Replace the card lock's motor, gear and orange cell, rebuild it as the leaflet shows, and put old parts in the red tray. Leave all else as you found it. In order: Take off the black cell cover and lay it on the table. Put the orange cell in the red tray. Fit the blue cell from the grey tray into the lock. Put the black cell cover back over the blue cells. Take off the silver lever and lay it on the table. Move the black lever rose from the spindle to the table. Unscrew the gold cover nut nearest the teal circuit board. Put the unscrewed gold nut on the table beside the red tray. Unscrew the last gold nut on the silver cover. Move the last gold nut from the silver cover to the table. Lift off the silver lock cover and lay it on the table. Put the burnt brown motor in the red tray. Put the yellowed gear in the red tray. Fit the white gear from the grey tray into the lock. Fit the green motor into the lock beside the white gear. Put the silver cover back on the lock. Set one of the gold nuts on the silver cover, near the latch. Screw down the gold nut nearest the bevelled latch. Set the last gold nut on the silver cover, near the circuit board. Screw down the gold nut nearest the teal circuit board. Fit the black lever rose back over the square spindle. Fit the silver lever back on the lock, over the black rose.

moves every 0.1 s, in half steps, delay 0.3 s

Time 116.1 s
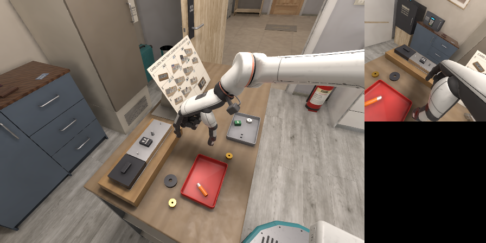C545 R499616349496599488407501536070t522504677i521629678m509562605r486558593l470555585e597528272

R402484514510506498500
R407490514509506500500
R419500512509506500500
R435512508508504502500
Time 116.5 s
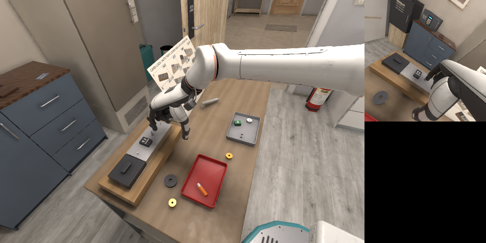C545 R474611353499600495409501540070t521504677i521629678m509562605r486557594l470555585e585533278

R456524506508504502500
R478530504
R492520503
hold
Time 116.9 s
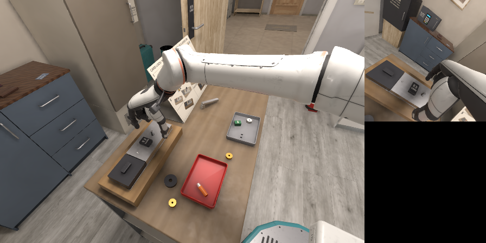C545 R462613355499600500410500543070t522504677i521629678m509562605r486557594l470555585e575539282

hold
R503498499
hold
hold
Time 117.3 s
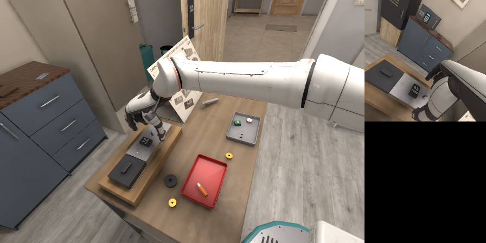C545 R461616356499600501410499543070t522504677i521629678m509562605r486557594l470555585e574540282

hold
R504498500
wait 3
R503514499
R503530499
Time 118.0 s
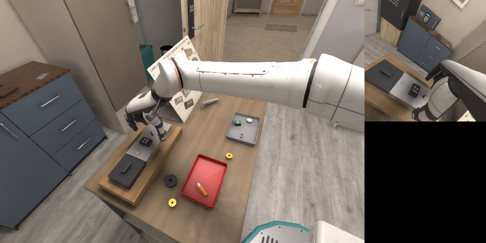C545 R461616356499600501410498543070t522504677i521629678m509562605r486557594l470555585e575540282

R501536498
R500532500
R503528499
R503522499
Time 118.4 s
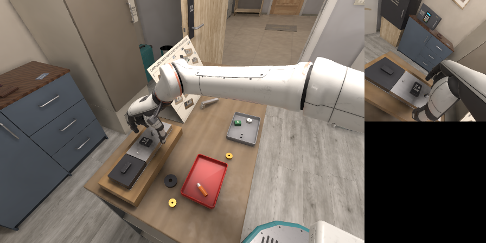C545 R461621356499600501410499543070t522504677i521629678m509562605r486557594l470555585e574540282

R503510499502502501500
hold
R503498499500500500500
hold
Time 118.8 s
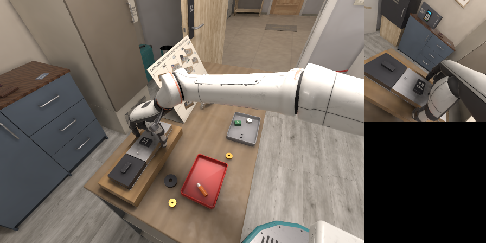C545 R461626356499600501410498544070t522504677i521629678m509562605r486557594l470555585e573541283

hold
Rt500502500i500498500
Rt500504500i500496500
Ri500496500
Rt500504500i500496500
Rt500504500i500496500
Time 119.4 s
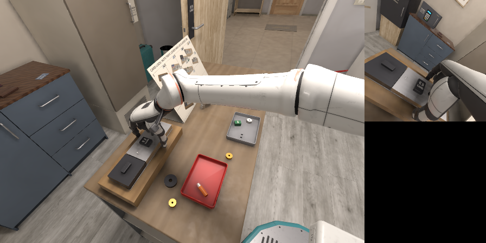C545 R461626356499600501410498544068t522505677i521628678m509562605r486557594l470555585e573541283

Ri500495500
Rt499504500i500495500
Rt499504500i500501500
hold
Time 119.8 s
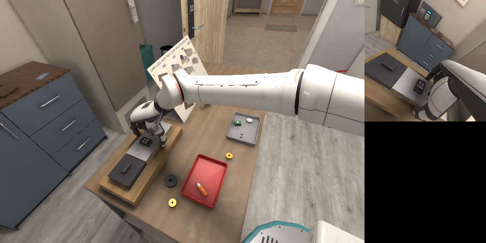C545 R461626356499600501410498544060t522511677i521622678m509562605r486557594l470555585e573541283

Rt501507500i501491500
Rt501527497i502470497m500500496r500501497l500501497
Rt503545492i504453492m500499495r500500496l501500496
R501494498t504551489i505449489r500500496l501501496
R500482500t504553488i506447487m500500495r500500496l501501496
R502464501m500500495r500500496l501501496
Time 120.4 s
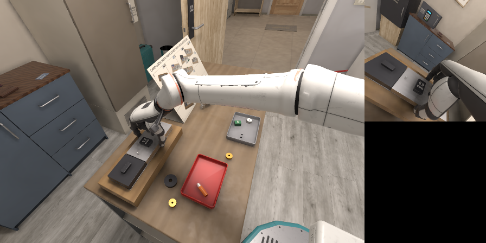C545 R461626356499600501410498544054t521515677i521619678m509561602r486557591l470556582e573541283

R503440499i505447487r500501496
R508430502m500500496r500501496l500501497
R536438512m500500496r499501496l500501497
R568460525
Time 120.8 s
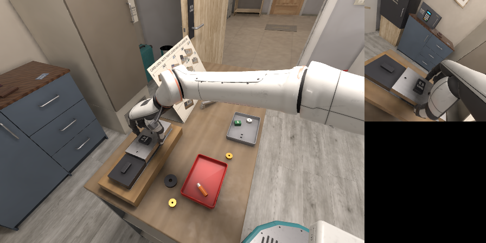C545 R461618356498600501410498544053t521516677i523619678m509561596r486557585l471557577e574540282

R590484532m500501497r499501497l500501497
R594506532
R597522535
R595526534m500502498r500502499l500501499
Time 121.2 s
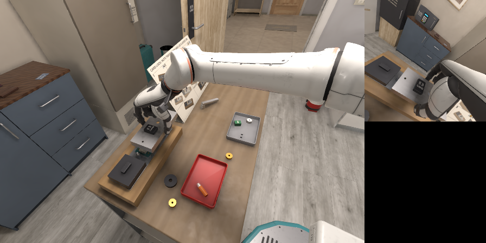C545 R473611360498600502410498544053t521516677i522619678m509561592r486558582l470558574e582535280

R591532532
R588536531
R584544529r500502499
R576548527
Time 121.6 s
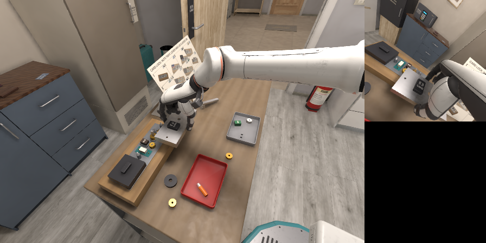C545 R493618367498600501410497544055t521516677i522619678m509564589r486560580l469559572e591532279

R559550520
R544550514499500497500
R528546508
R514538503
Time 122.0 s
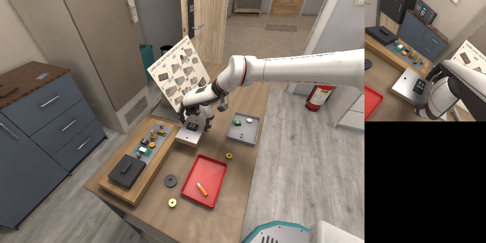C545 R511630373498600501410498544055t521516677i522619678m509564589r486561579l469560572e595531280

R507528499
R504518497
R501506498
R501498498
